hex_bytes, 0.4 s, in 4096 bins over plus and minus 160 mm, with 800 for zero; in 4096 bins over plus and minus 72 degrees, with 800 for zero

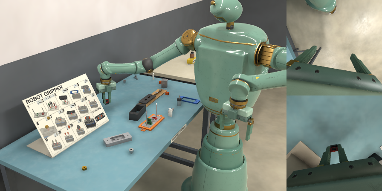R -236 782 1664, -2 100 1, 87 1 50, 23. L 368 659 1082, 0 100 0, 69 0 -72, 110. Base. Camera 845, -1 41 91, 100 2 0

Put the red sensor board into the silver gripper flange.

55B96B782800800800E4A800800800800800800000800800800
